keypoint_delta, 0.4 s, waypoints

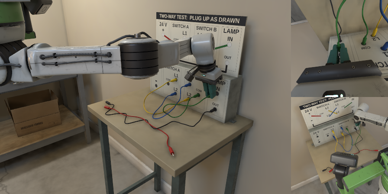R 264 364 857, 26 94 20, -63 1 77, 11. Base. Camera 499, -1 40 92, 100 2 0

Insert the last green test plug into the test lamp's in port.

R512500510494499511508498494
